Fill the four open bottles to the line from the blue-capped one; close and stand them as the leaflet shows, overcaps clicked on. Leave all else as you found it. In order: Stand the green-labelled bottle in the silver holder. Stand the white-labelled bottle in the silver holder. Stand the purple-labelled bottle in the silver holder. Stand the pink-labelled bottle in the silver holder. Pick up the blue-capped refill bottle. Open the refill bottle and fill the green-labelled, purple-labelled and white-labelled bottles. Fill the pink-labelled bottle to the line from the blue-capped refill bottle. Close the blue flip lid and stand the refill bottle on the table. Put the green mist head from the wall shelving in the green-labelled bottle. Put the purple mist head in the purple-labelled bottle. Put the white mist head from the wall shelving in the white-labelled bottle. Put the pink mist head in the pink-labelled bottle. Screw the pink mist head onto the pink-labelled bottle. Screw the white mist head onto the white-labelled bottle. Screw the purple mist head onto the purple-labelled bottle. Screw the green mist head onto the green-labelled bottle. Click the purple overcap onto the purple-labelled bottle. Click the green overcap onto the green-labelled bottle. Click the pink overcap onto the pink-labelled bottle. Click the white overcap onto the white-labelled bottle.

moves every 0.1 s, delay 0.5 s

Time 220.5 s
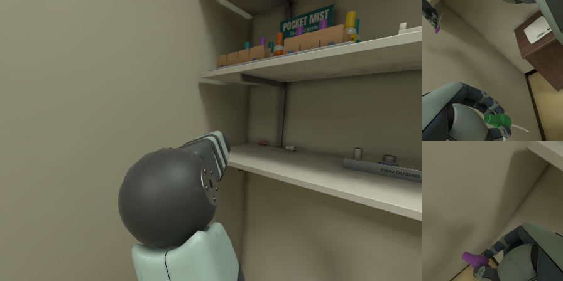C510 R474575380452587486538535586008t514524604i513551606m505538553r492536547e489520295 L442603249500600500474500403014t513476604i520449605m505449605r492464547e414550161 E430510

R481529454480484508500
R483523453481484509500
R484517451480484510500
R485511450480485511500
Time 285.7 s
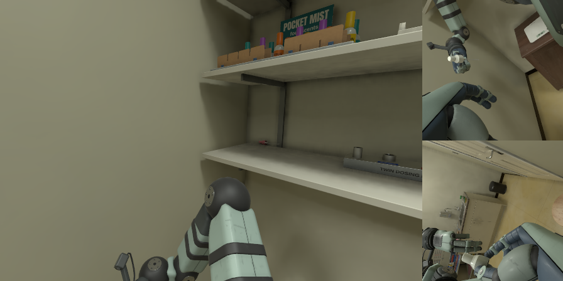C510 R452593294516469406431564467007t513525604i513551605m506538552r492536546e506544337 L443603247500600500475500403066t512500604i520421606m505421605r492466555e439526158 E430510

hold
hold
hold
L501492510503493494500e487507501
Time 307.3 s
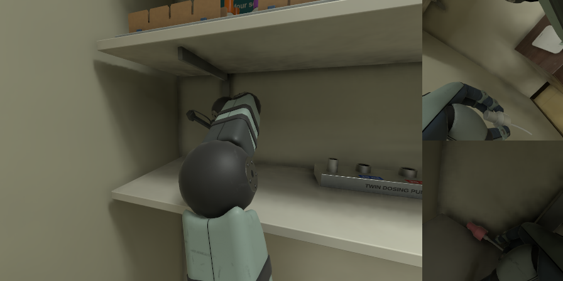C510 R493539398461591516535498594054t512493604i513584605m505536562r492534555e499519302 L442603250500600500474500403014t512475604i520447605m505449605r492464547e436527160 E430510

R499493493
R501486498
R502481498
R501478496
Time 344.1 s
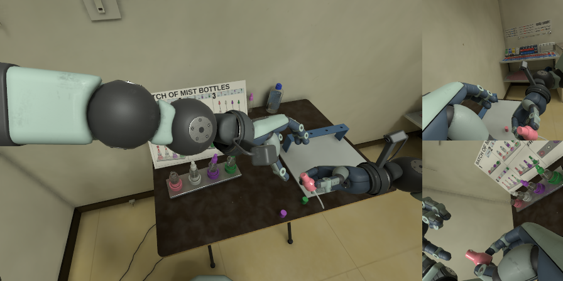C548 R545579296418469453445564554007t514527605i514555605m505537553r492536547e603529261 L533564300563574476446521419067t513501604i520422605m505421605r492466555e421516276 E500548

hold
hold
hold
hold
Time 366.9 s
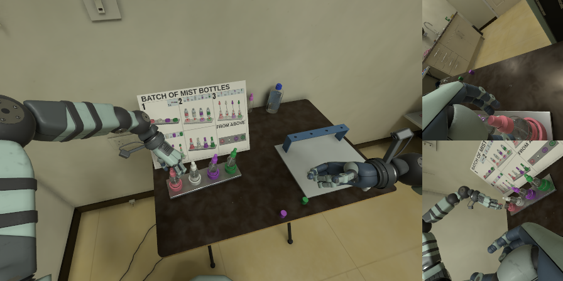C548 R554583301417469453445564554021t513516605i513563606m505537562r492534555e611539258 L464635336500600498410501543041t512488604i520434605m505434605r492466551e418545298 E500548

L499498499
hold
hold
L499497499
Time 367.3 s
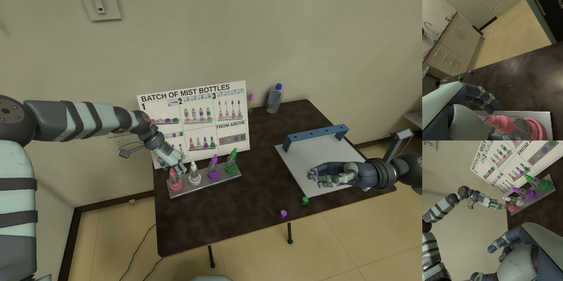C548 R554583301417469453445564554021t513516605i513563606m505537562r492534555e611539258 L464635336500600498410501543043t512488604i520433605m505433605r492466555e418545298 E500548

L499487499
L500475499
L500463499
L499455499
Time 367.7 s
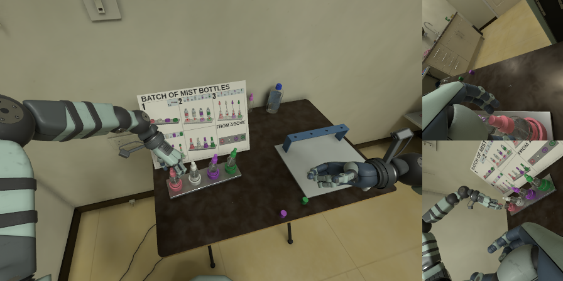C548 R554583301417469453445564554021t513516605i513563606m505537562r492534555e611539258 L464635336500600498410501543043t512488604i520433605m505433605r492466555e418544298 E500548

L499459499
L499468499
L499481500
hold
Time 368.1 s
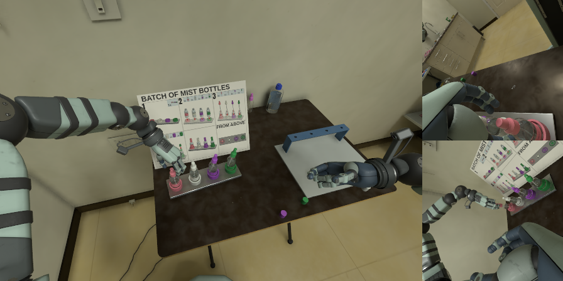C548 R554583301417469453445564554021t513516605i513563606m505537562r492534555e611539258 L464629336500600498410501543043t512488604i520433605m505433605r492466555e418541296 E500548

L500499499
hold
hold
hold
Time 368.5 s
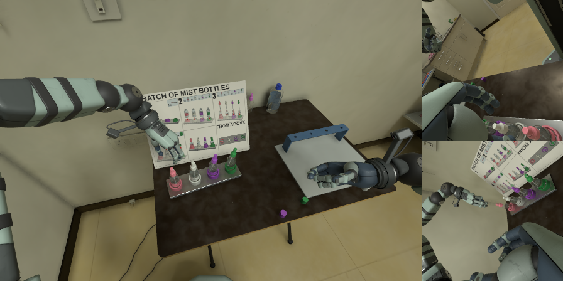C548 R554583301417469453445564554021t513516605i513563606m505537562r492534555e611539259 L464612337500600498410501543043t512488604i520433605m505433605r492466555e417533291 E500548

hold
hold
hold
B497502492
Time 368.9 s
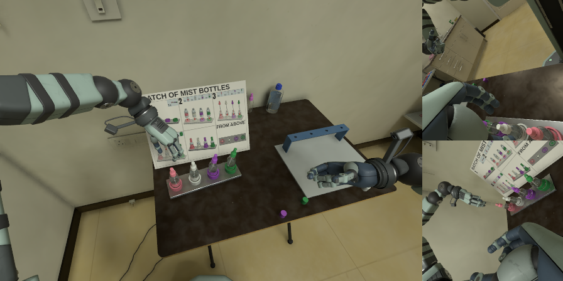C548 R554583301417469453445564554021t513516605i513563606m505537562r492534555e611539258 L464611337500600498410501543043t512488604i520433605m505433605r492466555e417532290 E500548

B489504476
B482505462
L499497495 B480505458
B485505466
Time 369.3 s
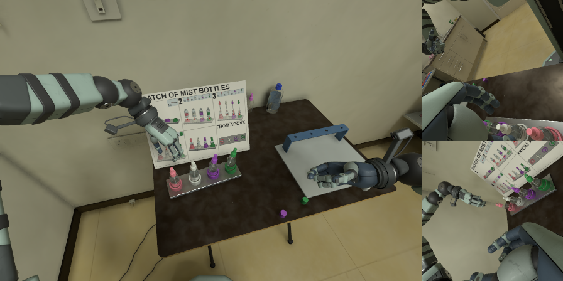C548 R554583301417469453445564554021t513516605i513563606m505537562r492534555e611539259 L464611337500600498410501543043t512488604i520433605m505433605r492466555e417532290 E500548

B492503483
hold
hold
hold
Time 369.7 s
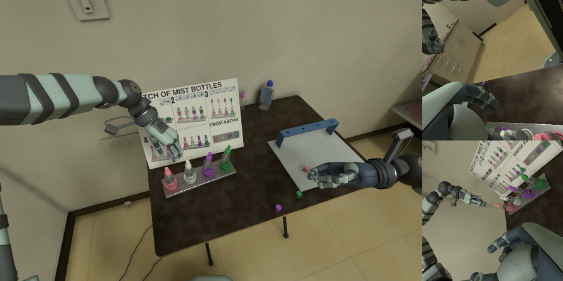C548 R555583300417469453445564554021t513516605i513563606m505537562r492534555e612539257 L464611336500600498410501543043t512488604i520433605m505433605r492466555e417532289 E500548

hold
hold
hold
hold
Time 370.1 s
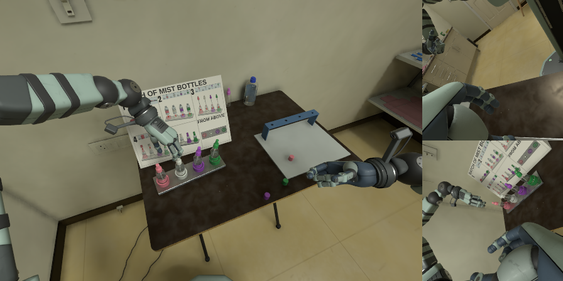C548 R554583302417469453445564554021t513516605i513563606m505537562r492534555e611539260 L464611337500600498410501543043t512488604i520433605m505433605r492466555e417533292 E500548

hold
hold
hold
hold
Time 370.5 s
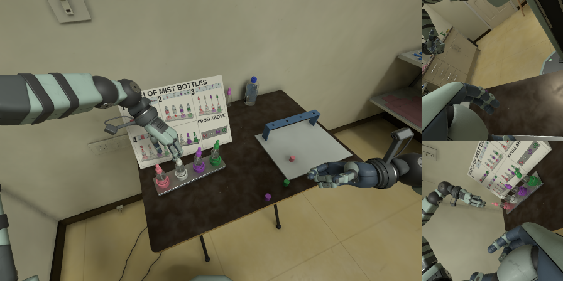C548 R554583301417469453445564554021t513516605i513563606m505537562r492534555e611539259 L464610337500600498410501543043t512488604i520433605m505433605r492466555e417532290 E500548

hold
Rt500499500i500501500m500500501
Rt500493501i501508501m499501510
Rt500484501i502516501m499509527
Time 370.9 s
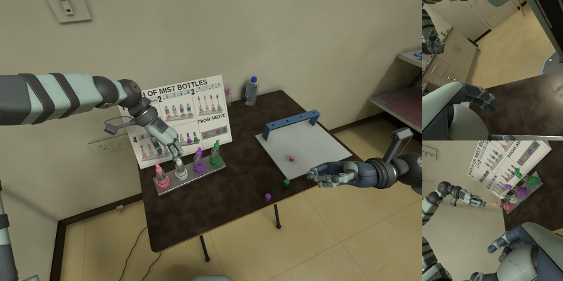C548 R554583301417469453445564554021t513516605i513563606m505537562r492534555e611539258 L464611337500600498410501543043t512488604i520433605m505433605r492466555e417532290 E500548

Rt500478499i505521499m499533539
Rt500480498i506517498m500550532
Ri505510498m501538515
Rm501524502
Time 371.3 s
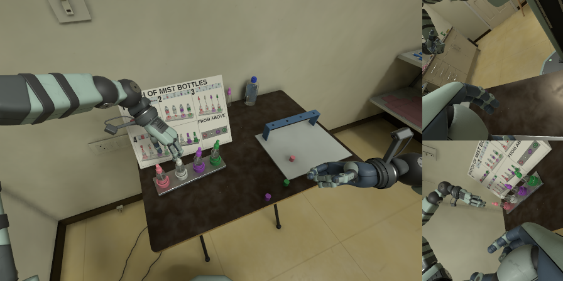C548 R554583301417469453445564554022t513516605i513564606m505537562r492534555e611539259 L464611337500600498410501543043t512488604i520433605m505433605r492466555e417532290 E500548

Rm501510499
hold
hold
hold
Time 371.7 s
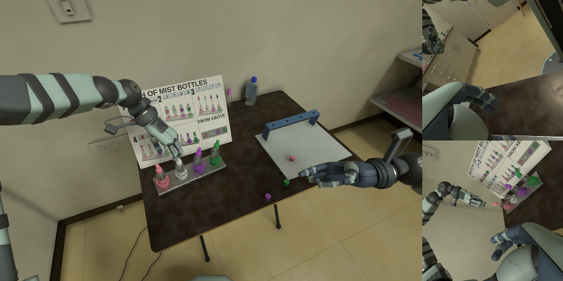C548 R554583301417469453445564554067t513495605i517585605m504565603r492534555e611539259 L464611337500600498410501543043t512488604i520433605m505433605r492466555e417532290 E500548

hold
hold
R497500500501500500500
R493500504502501499500
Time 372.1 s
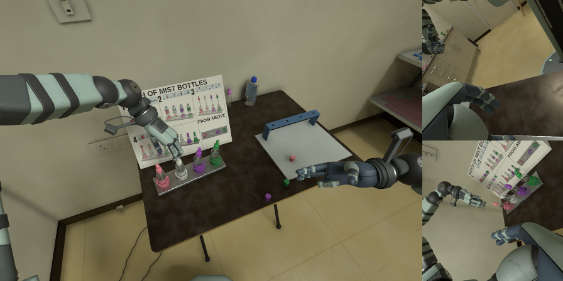C548 R554583301417469453445564554081t513490603i520589604m505589605r492534555e611539258 L464611337500600498410501543043t512488604i520433605m505433605r492466555e417532290 E500548

R489501509504502499500e499501504
R484502513506502498500e500502504
R479504515508502497500e498501506
R474507518511503495500e496500509
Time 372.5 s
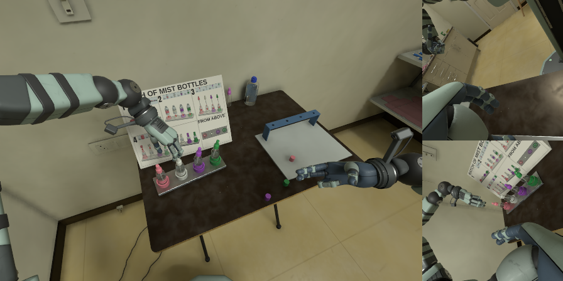C548 R554583301417469453445564554081t513489603i520589604m505590605r492534555e611539259 L464611337500600498410501543043t512488604i520433605m505433605r492466555e417532290 E500548

R470510519513503493500e495500510
R467513519515503490500e494499512
R466517517517502487500e493498513
R466520515520500484500e492499513
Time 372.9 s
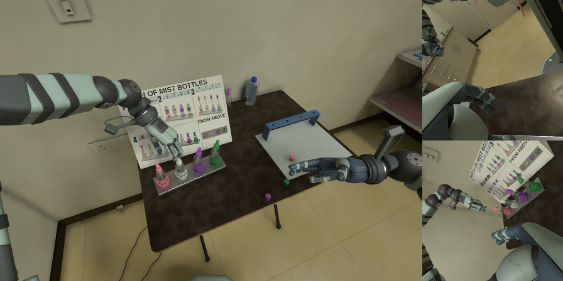C548 R550584305416473453447562558081t513489603i520589604m505590605r492534555e611539260 L464611337500600498410501543043t512488604i520433605m505433605r492466555e417532290 E500548

R467523513523498482500e492500514
R470525510524496479500e492500514
R474525506526494477500e491499514
R480525504528491475500e491500513
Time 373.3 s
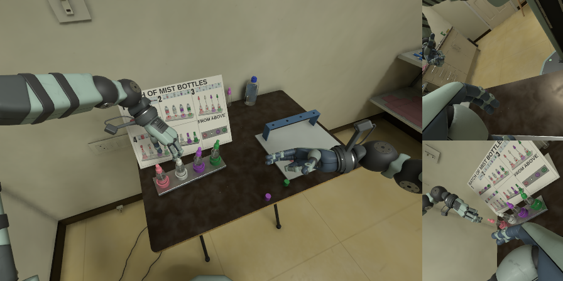C548 R538589314413490452455554571081t513489603i520589604m505590605r492534555e609539264 L464611337500600498410501543043t512488604i520433605m505433605r492466555e417532290 E500548

R487523503527489474500e491501513
R493519503527487473500e492501512
R498515503527485473500e492501512
R503511504525485474500e492501511
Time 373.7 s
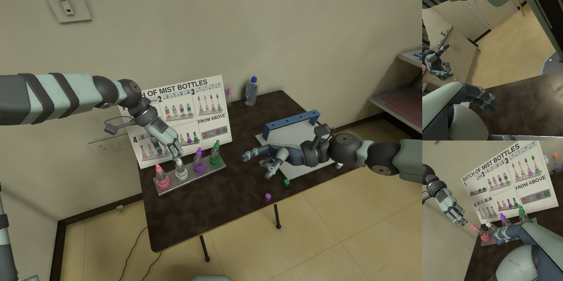C548 R524600320416527452464539585081t513489603i520589604m505590605r492534555e606539270 L464611337500600498410501543043t512488604i520433605m505433605r492466555e417532290 E500548

R506507505523486476500e493501509
R507503506521486479500e493501508
R508500505518487481500e494501507
R507498505514490484500e495501507
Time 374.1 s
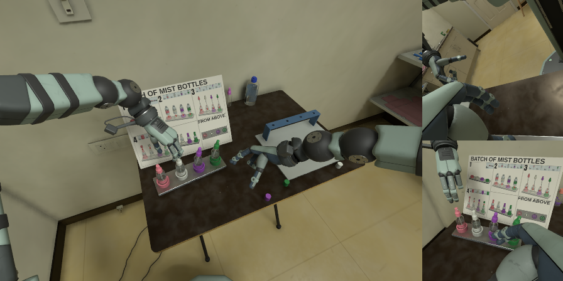C548 R519612323448578464459514590081t513489603i520589604m505590605r492534555e602539276 L464611337500600498410501543043t512488604i520433605m505433605r492466555e417532290 E500548

R506497504510493488500e496501506
R504497502507495492500e497500504
hold
hold
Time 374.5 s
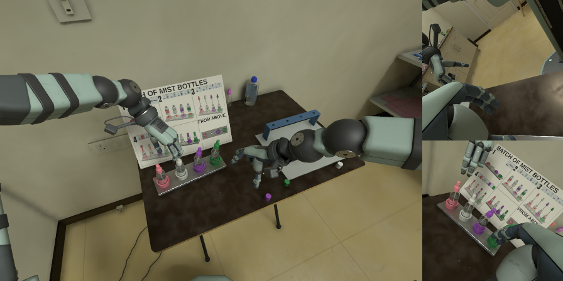C548 R522615326480597484445502583081t513489603i520589604m505590605r492534555e600539278 L464610336500600498410501543043t512488604i520433605m505433605r492466555e417532290 E500548

hold
hold
R500499499501500500500
R501499499
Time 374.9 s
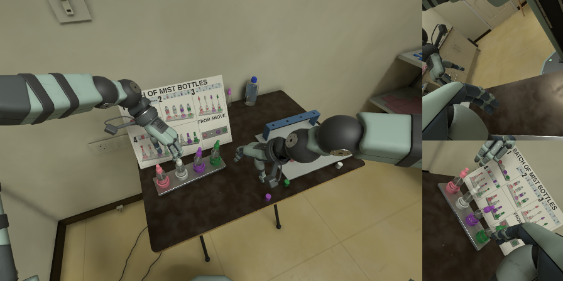C548 R525615328499600499436500576081t513489603i520589604m505590605r492534555e599540280 L464611337500600498410501543043t512488604i520433605m505433605r492466555e417532290 E500548

R501500499500500500500
R501500499
hold
hold
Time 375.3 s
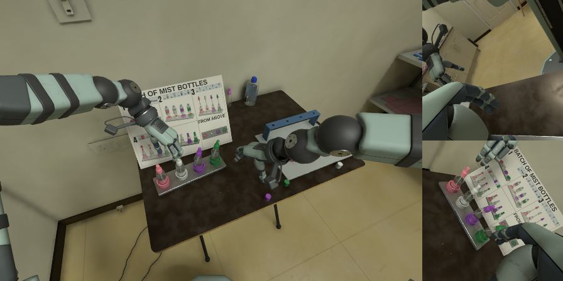C548 R525615328500600499435500576081t513489603i520589604m505590605r492534555e599540280 L464611337500600498410501543043t512488604i520433605m505433605r492466555e417532290 E500548

hold
hold
hold
hold
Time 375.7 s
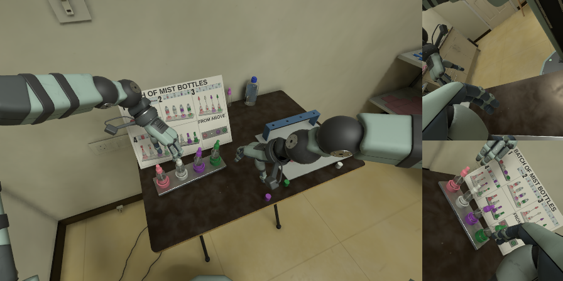C548 R526615328500600500435500576081t513489603i520589604m505590605r492534555e599540280 L464611337500600498410501543043t512488604i520433605m505433605r492466555e417532290 E500548

hold
hold
hold
hold
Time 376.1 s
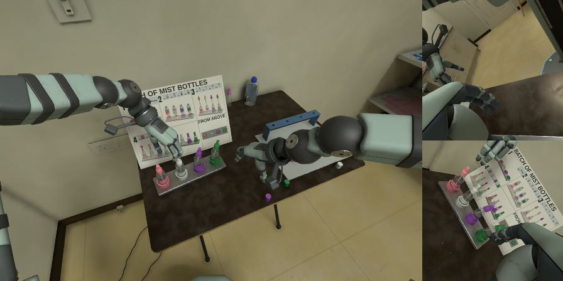C548 R526615328500600500435500576081t513489603i520589604m505590605r492534555e599540280 L464611337500600498410501543043t512488604i520433605m505433605r492466555e417532290 E500548

R488499498501508508500t500505501i500497501m500499500
R476500498501515516500t500509501i500494501m500496500
R471501498502518521500t500511501i500491501m500492500
R470503498502520522500t500507500i500490500m500490500
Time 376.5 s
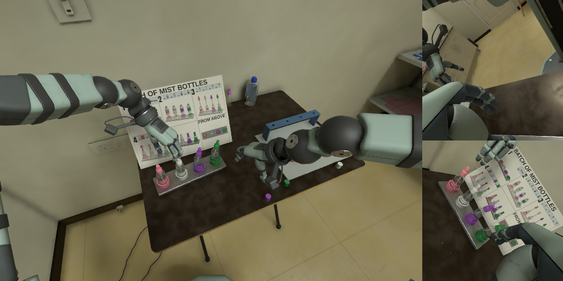C548 R526615328500600500435500576081t513489603i520589604m505590605r492534555e599540280 L464611337500600498410501543043t512488604i520433605m505433605r492466555e417532290 E500548

R469506498502521522500t500506500i500494500m500489500
R468507497502520522500t500505500i500496500m500495500
R469509497502520523500i500497500m500495500
R469511498502521523500t500506500i500498500m500499500e471527531
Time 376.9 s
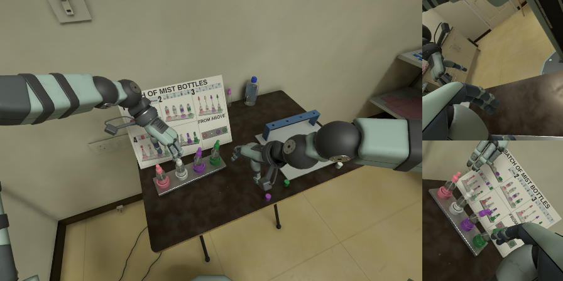C548 R520615328488599501445492583081t513494604i520586605m505588605r492534555e599541281 L464611337500600498410501543043t512488604i520433605m505433605r492466555e417532290 E500548

R469514498502521522500t500501500i501500500m500499500e461532534
R467516498503520521500i500499500m500499500e457550533
R465518497503520522500e460569526
R466519497503520522500e460567516
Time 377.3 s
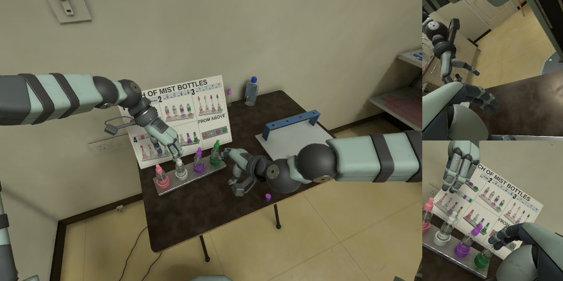C548 R506617328459590512476477594061t513503604i520576606m505577605r492534555e594547289 L464611337500600498410501543043t512488604i520433605m505433605r492466555e417532290 E500548

R466523497502520522500m500499500e449552510
R465526497502520522500e441540505
R465529497503520523500e437537499
R466531497503520522500e439536491
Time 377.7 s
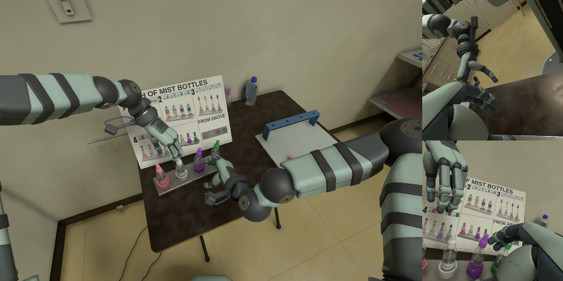C548 R492623328438572530515473595056t513506604i520575606m505575605r492534555e578562303 L464611337500600498410501543043t512488604i520433605m505433605r492466555e417532290 E500548

R468530497502519520500
R474525497501516517500
R485515498501509511500
R496505499
